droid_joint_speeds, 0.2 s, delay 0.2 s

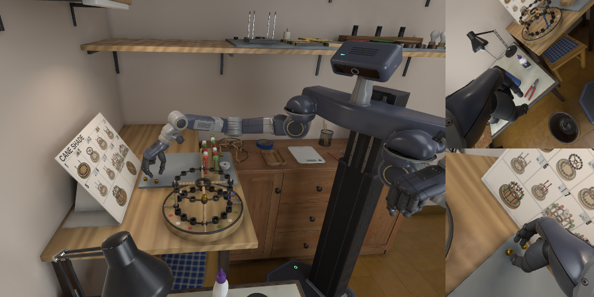R joints 55 78 -65 62 64 -68 5, 634 -432 63, 0 0 -100, 100 -7 0, 24, tips 15 27 124, 24 66 125, 6 67 125, -10 40 66, -21 39 60. L joints 101 84 -30 121 126 -105 0, 249 298 231, 0 -1 -100, -82 57 0, 7, tips 15 -31 125, 15 -62 125, 6 -44 74, -10 -41 66, -21 -39 59. Torso joints 558. Base. Camera 892 497 639, -48 -76 -44, -85 52 3

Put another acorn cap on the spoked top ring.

[0.00, 0.00, 0.00, 0.00, 0.00, 0.00, 0.00, 0.75, 0.000, 0.000, 0.000, 0.000, 0.000, 0.000, 0.000, 0.000, 0.000, 0.000, 0.000, 0.000, 0.000, 0.000, 0.000, 0.00, 0.00, 0.00, 0.00, 0.00, 0.00, 0.00, 0.93, 0.000, 0.000, 0.000, 0.000, 0.000, 0.000, 0.000, 0.000, 0.000, 0.000, 0.000, 0.000, 0.000, 0.000, 0.000, 0.000, 0.000, 0.000, 0.00]
